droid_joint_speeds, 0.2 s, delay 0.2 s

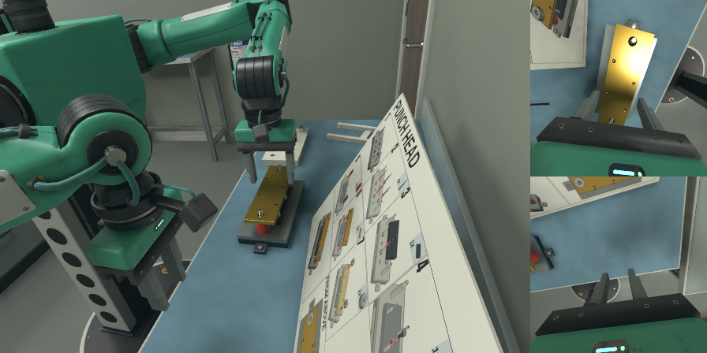R joints 93 71 -87 120 93 -95 -131, 477 -363 132, -1 -1 -100, -1 -100 1, 35. L joints 98 14 -100 98 96 -80 -4, 527 -37 85, 0 0 -100, -100 -5 0, 70. Torso joints 605. Base. Camera 708 -582 454, -29 79 -54, 96 26 -13

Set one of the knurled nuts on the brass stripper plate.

[0.00, 0.00, 0.00, 0.00, 0.00, 0.01, -0.01, 0.69, 0.09, 0.52, -0.05, 0.35, -0.02, -0.06, 1.02, 0.63, 0.001, 0.000, 0.000, 0.00]
